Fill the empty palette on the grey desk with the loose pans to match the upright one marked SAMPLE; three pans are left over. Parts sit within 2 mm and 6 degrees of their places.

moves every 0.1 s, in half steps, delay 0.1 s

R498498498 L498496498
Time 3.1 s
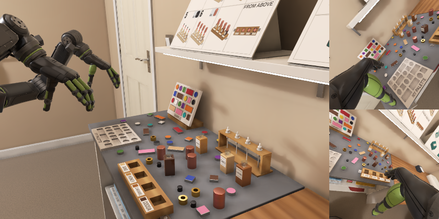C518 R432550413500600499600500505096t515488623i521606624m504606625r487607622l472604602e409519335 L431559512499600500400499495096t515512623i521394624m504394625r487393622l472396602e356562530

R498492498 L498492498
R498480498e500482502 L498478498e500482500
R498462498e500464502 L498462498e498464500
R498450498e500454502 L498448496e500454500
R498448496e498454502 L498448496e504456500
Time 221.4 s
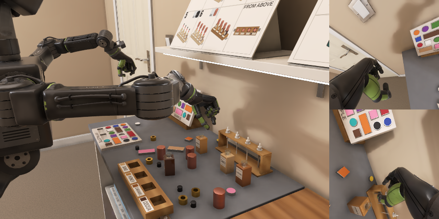C518 R538591473540588475563493577018t515524624i515569625m506543574r490540566l479539559e491540388 L449561572500600500436500423018t517476606i517430607m506457574r490460566l479461560e357522566

R542560540486488493500
R535552522490492495500
R525542511494496496500
R514528503
R504518500
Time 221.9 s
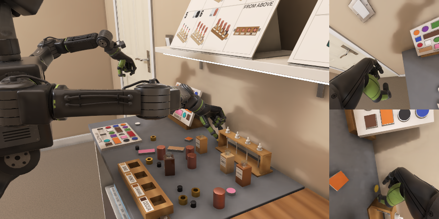C518 R547605482545583469557500582019t515523624i515571625m506543574r490540567l478539560e489546405 L449561572500600500436500423018t517476606i517430607m506457574r490460566l479461560e357522566

R500506498
hold
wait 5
R500496496
R500496494
hold
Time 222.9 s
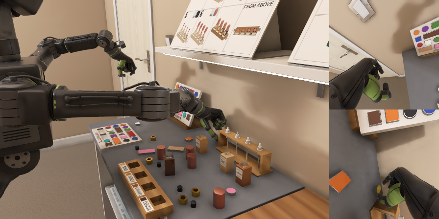C518 R548606482546583469557499582019t515523624i515571625m506543574r490540567l478539560e489548405 L449561572500600500436500423018t517476606i517430607m506457574r490460566l479461560e357522566

hold
hold
R500502498498500500500
R500508496
R498514496
R498516496
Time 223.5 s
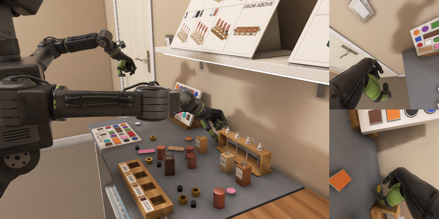C518 R548607481546583468557500582019t515523624i515571625m506543574r490540567l478539560e489548405 L449561572500600500436500423018t517476606i517430607m506457574r490460566l479461560e357522566

R498512498
R500508498
hold
hold
Rt500506500i500495500
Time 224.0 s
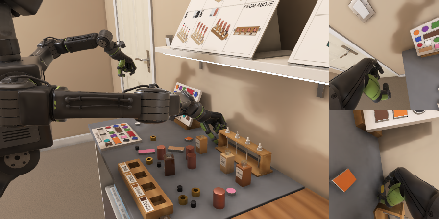C518 R548610481546583468557500582019t515523624i515570625m506543574r490540567l478539560e488550406 L448561572500600500436500423018t517476606i517430607m506457574r490460566l479461560e357522566

Rt500512500i500489500
Ri500488500
Rt501505499i501494499m500500499r500500499l501500499
Rt502511496i502488495m500500497r500500497l501500497
Rt502516494i503483493
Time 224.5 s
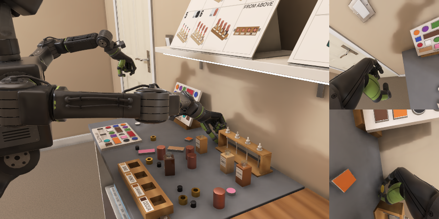C518 R548610481546583468557500582011t514529625i515566626m506543574r490540566l479539559e488550406 L448561572500600500436500423018t517476606i517430607m506457574r490460566l479461560e357522566

Ri503484495m500500497r500500497l501500497
R498496498t502518495i502484495m500500497r500500497l501500497
R498488498m500500497r500500497
R500474498t502515496i502486496m500500497r500500497l500500498
R500464498t501509498i501491498m500500497r500500497l500500498
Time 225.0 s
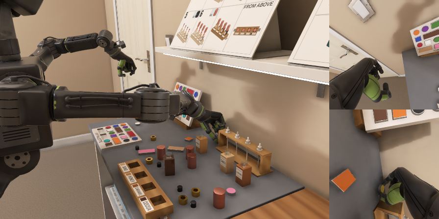C518 R548609481546583468557500582010t514530624i515565625m506544569r490540561l479539555e488549406 L449561572500600500436500423018t517476606i517430607m506457574r490460566l479461560e357522566

R498474498t501507498i501493498m500500497l500500498
Rm500500497r500501498l500501498
Ri501492498
Rt501508498m500501498l500501499
R498496498r499501499l500501499
R488490501
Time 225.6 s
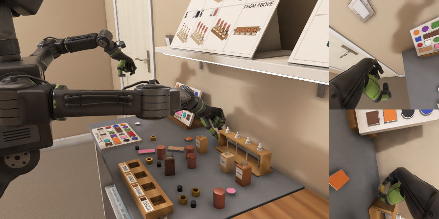C518 R548605481546583468557500582011t515529624i515565625m506544564r490541558l479541552e489547405 L449561572500600500436500423018t517476606i517430607m506457574r490460566l479461560e357522566

R476482503
R452486509r500502499
R431494516
R415498521
R407498523t501510498i501491498
